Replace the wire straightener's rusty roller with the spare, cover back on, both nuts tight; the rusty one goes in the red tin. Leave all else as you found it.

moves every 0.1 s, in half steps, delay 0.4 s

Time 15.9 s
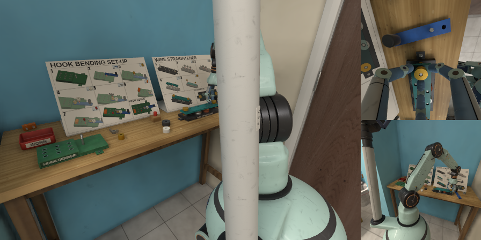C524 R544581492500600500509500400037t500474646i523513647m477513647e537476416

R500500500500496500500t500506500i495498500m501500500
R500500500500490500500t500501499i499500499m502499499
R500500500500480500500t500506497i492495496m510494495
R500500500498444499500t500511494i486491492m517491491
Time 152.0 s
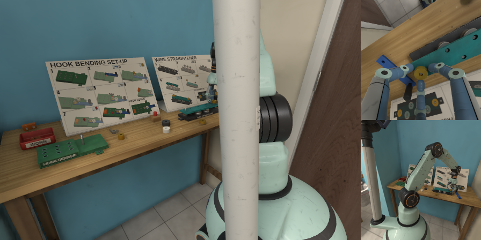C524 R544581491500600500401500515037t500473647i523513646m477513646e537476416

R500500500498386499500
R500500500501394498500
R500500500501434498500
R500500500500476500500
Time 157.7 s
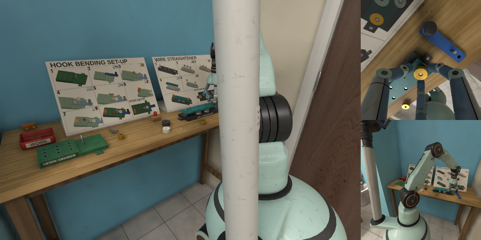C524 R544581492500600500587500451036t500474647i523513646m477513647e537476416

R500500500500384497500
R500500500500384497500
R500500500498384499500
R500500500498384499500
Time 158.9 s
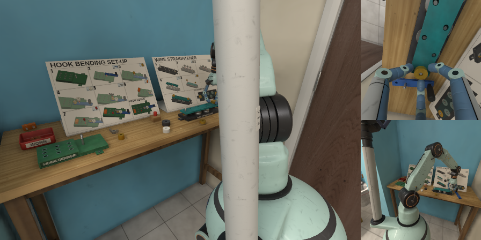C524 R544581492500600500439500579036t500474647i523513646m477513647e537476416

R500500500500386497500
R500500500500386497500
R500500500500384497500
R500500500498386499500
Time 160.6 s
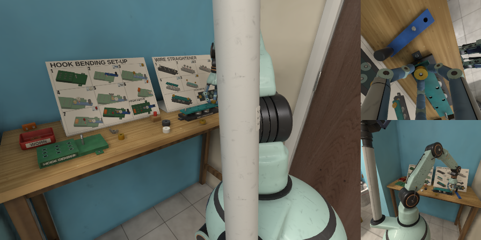C524 R544581492500600500468500405029t500478647i520511647m480511647e537476416

R501502498502596501500t500514494i484491491m515490491
R500500500502614501500t500517492i479489489m520487488
R500500500499616502500
R500500500500620503500
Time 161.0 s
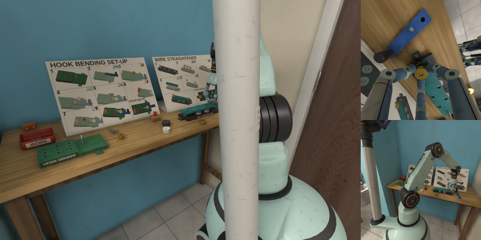C524 R544581492500600500455500411026t500479647i519510647m482511647e537476416

R500500500500618503500
R500498500502618501500i480490489
R500500500502618501500
R500500500500616503500
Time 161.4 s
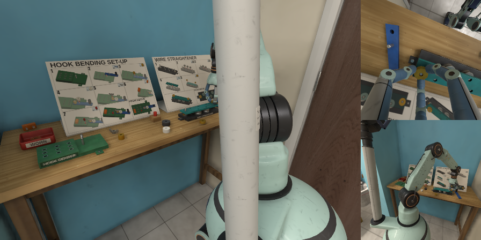C524 R544582492500600500403500475023t500481646i517509646m483510646e537476416

R500500500500616503500
R500500500502618501500
R499498502502620501500
R500498503500620503500
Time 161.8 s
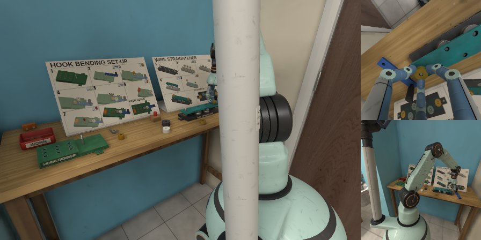C524 R544582491500600500420500560023t500481646i517509646m483510646e537476416

R502500501500618503500
R502500501502616501500
R502498501502618501500
R502498501502620501500
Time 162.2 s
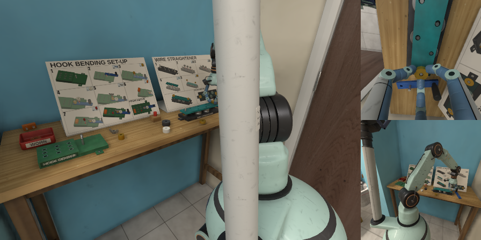C524 R544582491500600500486500599022t500481646i517509646m483509646e537476416

R502500501502620501500
R502500501502618501500
R502498501502616501500
R502500501502616501500
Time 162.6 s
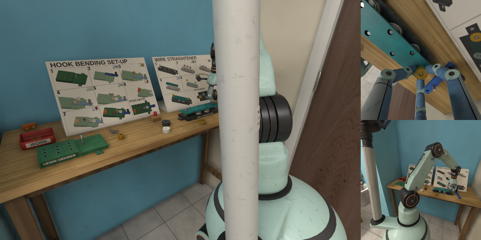C524 R544582491500600499576501565022t500481646i517509646m483509646e537476416

R502500501502616501500
R502498501502618501500
R502500501502618501500
R503500500500616500500
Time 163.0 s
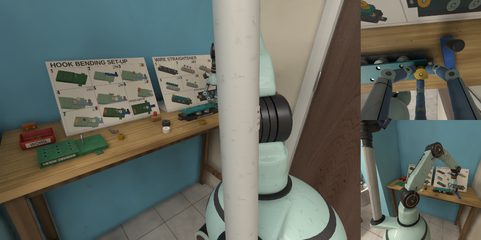C524 R544582491500600500600500492022t500481646i517510646m483509646e537476416

R503498500499610502500i481488489m520490489
R502500501500568500500
hold
hold
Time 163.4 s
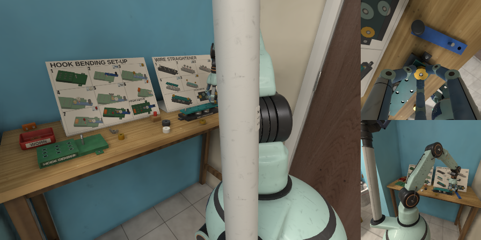C524 R544582492500600500547500412022t500481646i517510646m483509646e537476416

hold
Rt500508497i490494495m510494495
R501498498500494500500t500499500i499500500m501500500
R501500498500478500500t500498500i502501500m498501500
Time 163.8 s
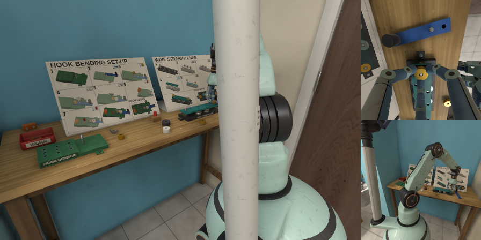C524 R544582492500600500508500400022t500481646i517509646m483509646e537477416

R503500500500458500500t500496500i504502500m497502500
R500500500500430500500t500495500i505502500m496503500
R500500500498404499500i504502500m497504500
R500500500500392497500m498502500
R500500500500390497500i501501500
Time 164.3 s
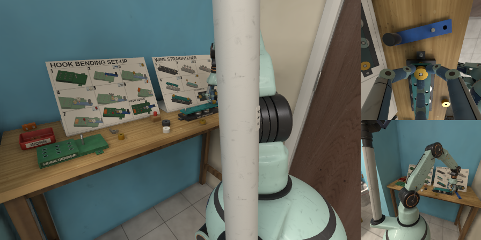C524 R544582492500600500515500401026t500479647i518510647m481510647e537476416

R500500500498390499500
R500500500498390499500
R500500500500390500500
R500500500500392500500
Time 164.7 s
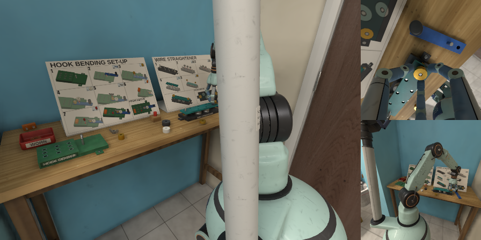C524 R544582492500600500579500439036t500474647i523512646m477513647e537476416

R500500500498390499500
R500500500500392497500
R500500500500392497500
R500500500498392499500
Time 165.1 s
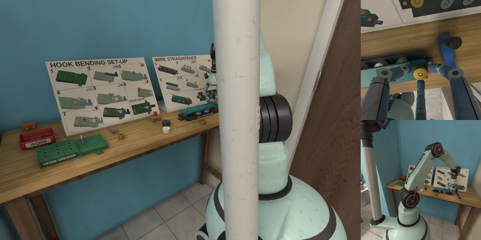C524 R544582492500600500599500517037t500474647i523513646m477513647e537476416

R500500500498392499500
R500500500498390499500
R500500500498390499500
R500500500500392497500
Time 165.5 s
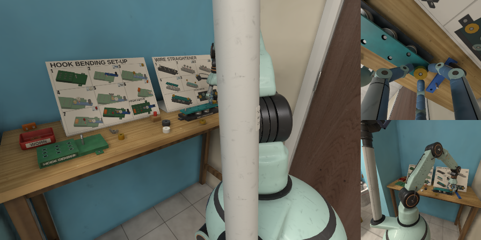C524 R544582492500600500554500584037t500474647i523513646m477513647e537476416

R500500500500390497500
R500500500498390499500
R500500500498392499500
R500500500498392499500
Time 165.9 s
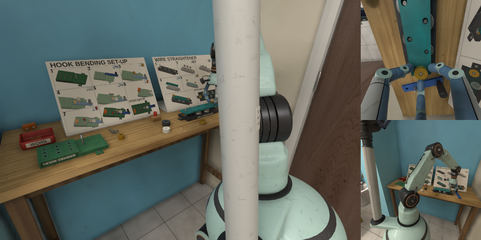C524 R544582492500600500485500599037t500474647i523513646m477513647e537477416

R500500500498392499500
R500500500501392498500
R500500500501390498500
R500500500498398499500
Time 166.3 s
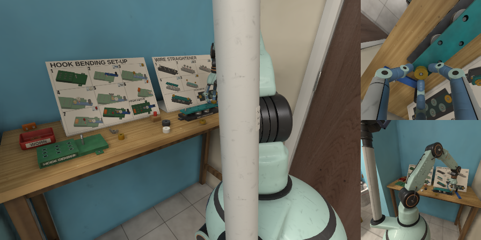C524 R544582492500600500417500556037t500474647i523513646m477513647e537477416

R500500500498436499500
hold
R500500500
R500500500500500500500
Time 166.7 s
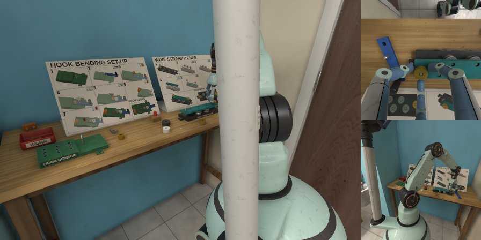C524 R544582491500600500406500467037t500474647i523513646m477513647e537477416

hold
hold
Rt500505500i496498500m505497500
R500500500500502500500
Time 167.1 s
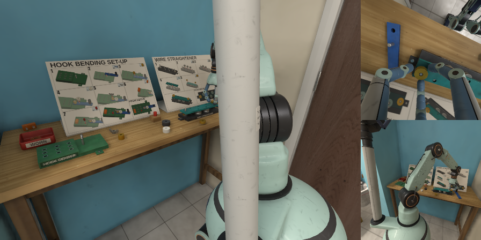C524 R544582492500600500413500450037t500474647i523513646m477513647e537477416

R500500500500504500500t500505500i496498500m505497500
R500500500500504500500t500505500i496498500m505497500
R500500500500508500500t500505500i499500500m501499500
R500500500500520500500t500501499i498499499m503498498
R500502500502556501500t500507496i490495495m510494494
R500502500502594501500t500513493i483490491m518489490
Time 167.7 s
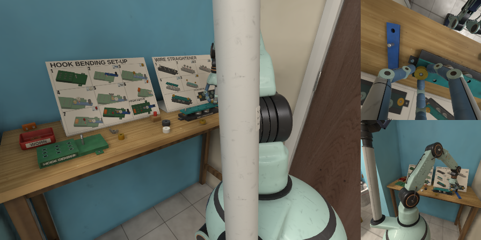C524 R544582492500600500412500452027t500479647i519511647m481511647e537477416

R500500500502612501500t500516492i479489488m521487488
R500500500500618503500i480489489
R501500498500618503500m518486489
R501500498500616503500
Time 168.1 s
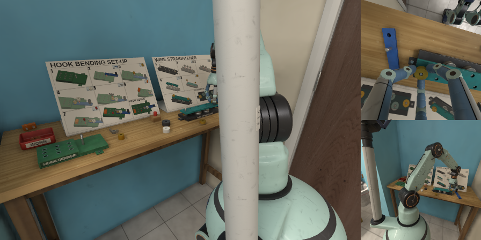C524 R544582492500600500404500471025t500480646i519510646m483511647e537476416

R500500500502616501500
R500500500502616501500
R500500500500616503500
R500500500500608503500
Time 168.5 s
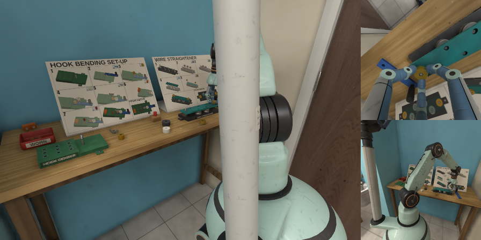C524 R544582492500600500422500563023t500481646i518510646m484511646e537476416

R500500500502570501500
R500500500500522500500
hold
Ri480490489m517485489
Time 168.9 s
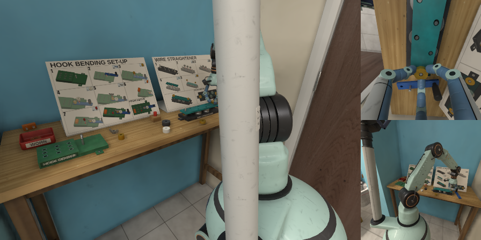C524 R544582491500600500487500599022t500481646i518510646m484511646e537476416

Rt500519491i476488486m521483486
Rt500528484i466482475m532477474
R500500500500504500500t500529482i465481473m533477472
R500498500502518501500i465480472m533477471
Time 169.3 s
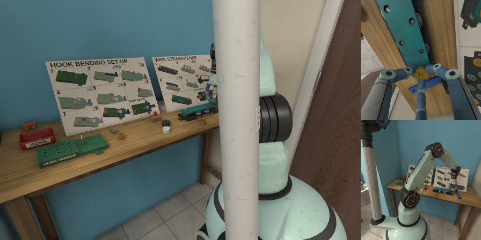C524 R544582491500600500518500598022t500481646i518510646m484511646e537477416

R500498500502536501500
R500498500500552500500
R500498500500564500500
R500498500502568501500
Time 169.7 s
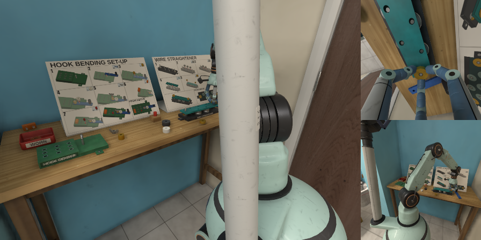C524 R544582491500600500519500598021t500482646i516510645m484510646e537477416

R500498500502570501500
R500498500502570501500
R500498500502570501500
R502498501502570501500t500529482m531475472
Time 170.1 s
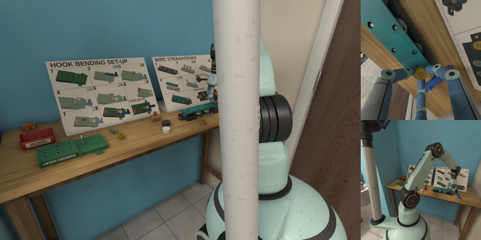C524 R544582491500600500558500581021t500482646i516510645m484510646e537477416

R500498503502572501500
R500498503502572501500i463484472m529473473
R500498503500572500500i462485472m528471473
R500498503500570500500i461487472m526470474
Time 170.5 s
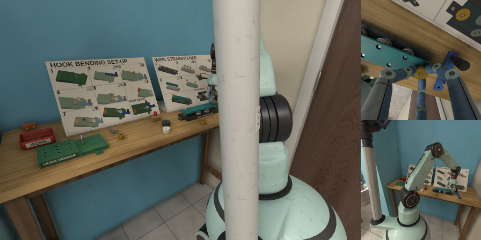C524 R544582491500600500591500541021t500481646i518508646m487512645e537476416

R500498506502570501500m524468474
R500498506503560500500i459490472
R503498505501548498500t501530481i458492472m522466473
R503498503500528500500t501529481i459494472m527468471
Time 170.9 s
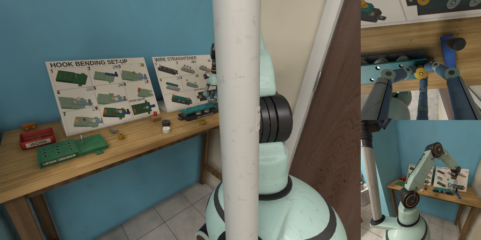C524 R544582491500600499599500489022t500481646i520504646m490514645e537476416

R501498498500512500500t501529482i461497474
R501498498t501529482i461498474m527466470
hold
Rt501529482i461500475m527465470
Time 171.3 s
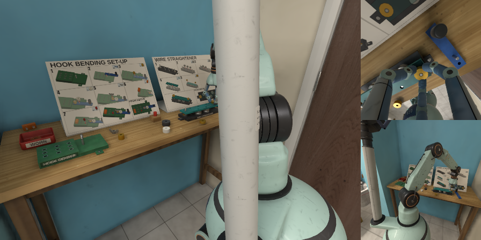C524 R544582492500600500588500452020t500482645i518500645m486513646e537477416

hold
Rt501529482i460502475m526464470
Rt501529482m526463469
Rt501523487i467501481m524470476
Rt500508496i489498495m509491495
Rt500499500i501500500m500501500
Rt500497500i502502500m498501500
Rt500496500i503503500m495501500
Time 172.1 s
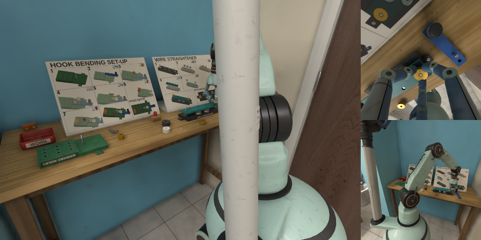C524 R544582492500600499586500450021t500482645i518501645m486513646e537477417

Rt500489500i510510501m488503500
Rt500489500i508513501m489502500
Rt500494500i505511501m493501500
Rt500499501i500506501
Rm499499500
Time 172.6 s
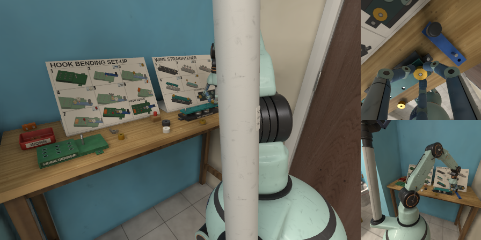C524 R544582491500600500586500449033t500475646i523504645m480515646e537477416

hold
hold
hold
hold
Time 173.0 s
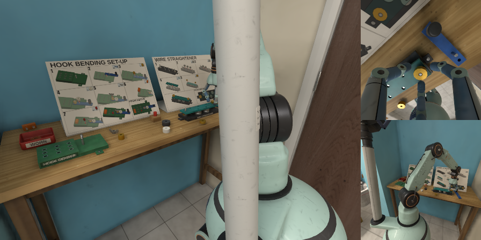C524 R544582491500600500586500449046t500469647i527515647m473516646e537476416

R500496500
R500484500
R500470497503494500500
R495454485510464501500
R489446472516428500500
R483456462517406496500
R481476457515398492500
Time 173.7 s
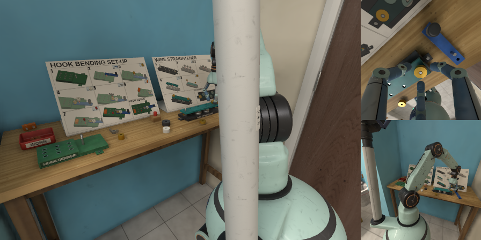C524 R544578491500600501587500451046t500469647i527515647m473515646e537475414

R482490456512392486500
R481496455510392485500
R480498456510394485500
R481500455511392481500
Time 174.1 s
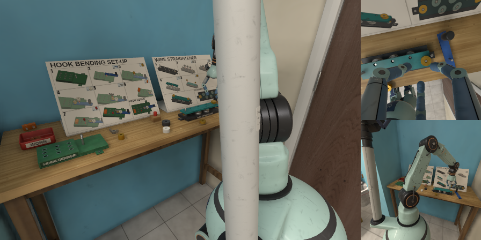C524 R541570484497599512599501513046t500469647i527515647m473515646e536466400

R481500455513394479500
R481500455511394478500
R479502453510392477500
R478506452509394474500
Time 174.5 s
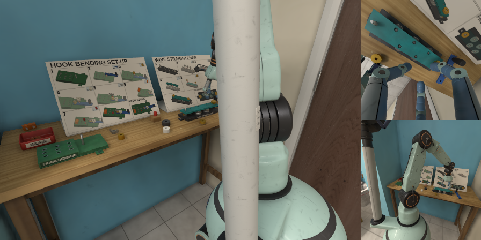C524 R537569474496598519558486581046t500469647i527515647m473515646e534462389

R479508451511396472500
R479512451509394471500
R478516449506394471500
R478520449506400471500
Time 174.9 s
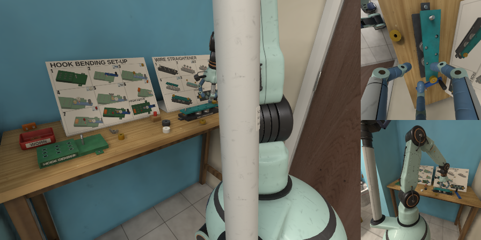C524 R533570466495597524490476596046t500469647i527515647m473515646e533459381

R481520455505412475500
R483516464503432481500
R491510479502460489500
R498504493501486496500
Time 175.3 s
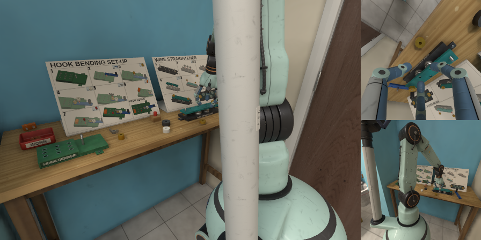C524 R528572455494596527420479557046t500469647i527515647m473515646e533457372

hold
R498500499500500500500
hold
hold
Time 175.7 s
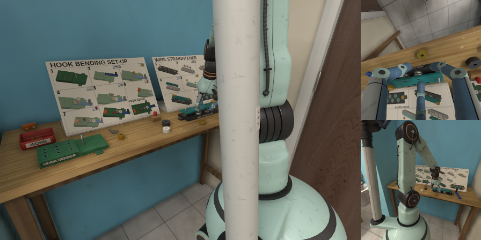C524 R526575448494596527402489517046t500469647i527515647m473515646e534457367

hold
R500506503493500499500t500503499i496498499m503499499
R500512503487500497500t500509497i489494496m510494497
R499520502483500496500t500504499i495498499m504498499
R499524502478500495500t500508497i490494496m510494496
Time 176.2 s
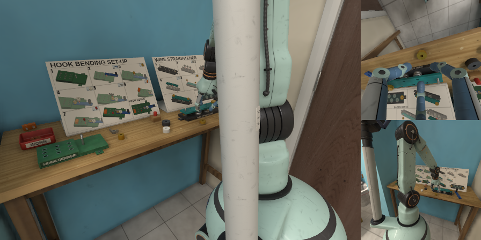C524 R526576448494596528402489517046t500469647i527515647m473515646e534457367

R499526502477500496500t500496502i505503502m496502502
R499528502480500496500t500495502
R500524500483500496500
R500520500487500497500m497502501
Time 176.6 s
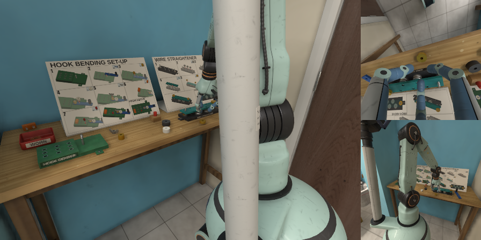C524 R526579448496598517402493518032t500475645i520512645m479512645e532458375

R500522500493500499500
R500526500
R500524500
R500522500
